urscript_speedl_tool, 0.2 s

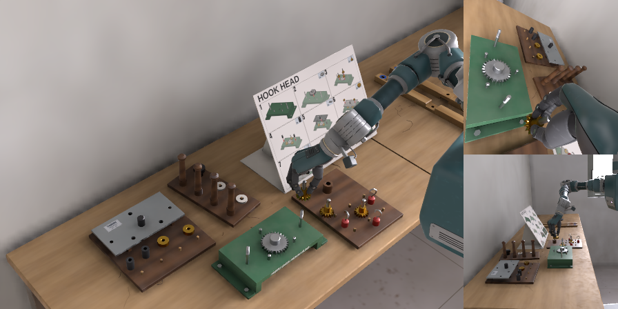R 212 1186 1255, 0 100 -1, -100 0 -3, 9, tips 15 33 124, 23 56 125, 6 59 126, -10 42 57, -22 42 51. Base. Camera 1300, 1 65 76, 100 -2 0

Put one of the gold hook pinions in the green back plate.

speedl(in_tool([0.141, 0.185, -0.028, 0.03, 0.00, -0.40]), a=5)
rq_move(255)
set_thumb([0.000, 0.000, 0.000])
set_index([0.000, 0.000, 0.000])
set_middle([0.000, 0.000, 0.000])
set_ring([0.000, 0.000, 0.000])
set_little([0.000, 0.000, 0.000])
set_base([0.000, 0.000, 0.00])
